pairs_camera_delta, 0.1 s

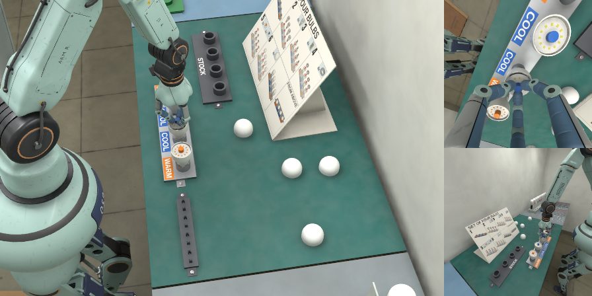R -122 -81 1549, 2 62 78, 99 -14 9, 10, tips 0 -13 146, 12 7 146, -12 6 146. Base. Camera 1265, -2 -62 -78

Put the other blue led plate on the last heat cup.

position x=+0 y=+5 z=+6 rotation rx=+0.0 ry=+0.0 rz=+0.0 grip=-10 thumb thumb_x=+0 thumb_y=+5 thumb_z=-3 index index_x=-6 index_y=-4 index_z=-3 middle middle_x=+6 middle_y=-3 middle_z=-3
